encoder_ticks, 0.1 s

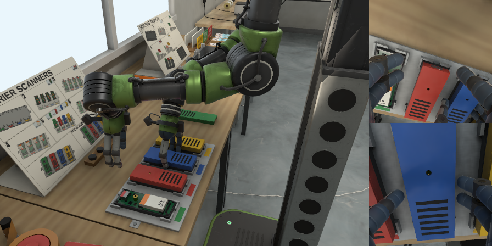R joints -53 7 68 32 -46 126, 326 167 38, 0 -1 -100, 0 -100 1, 66, tips 0 -42 145, 12 41 147, -12 41 147. L joints 21 -3 90 40 -93 82, 435 285 106, 0 0 -100, 24 -97 0, 66, tips 0 42 145, 12 -41 147, -12 -41 147. Torso joints 816. Base. Camera 39 881 623, 27 -81 -52, -95 -32 0
1450,2125,2818,2415,1525,3478,66,0,-42,145,12,41,147,-12,41,147,2292,2018,3076,2500,992,2986,66,0,42,145,12,-41,147,-12,-41,147,816,0,0,2048

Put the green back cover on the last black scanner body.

1452,2108,2876,2397,1488,3504,67,0,-44,145,12,42,147,-12,42,147,2292,2017,3076,2499,992,2986,65,0,42,145,12,-42,147,-12,-42,146,816,0,0,2048
